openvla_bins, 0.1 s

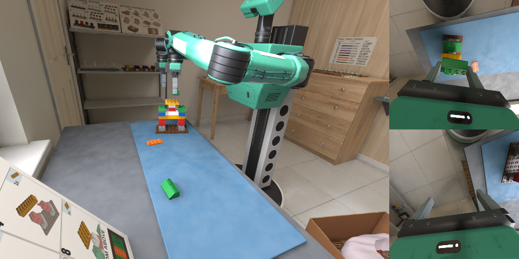R -189 -279 1120, -7 91 42, 24 42 -88, 110. L -89 -184 865, -6 91 40, 6 41 -91, 62. Base. Camera 401, 6 -91 -40

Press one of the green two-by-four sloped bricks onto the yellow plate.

128 128 128 128 128 128 255 127 131 132 129 123 126 118 128 128 128
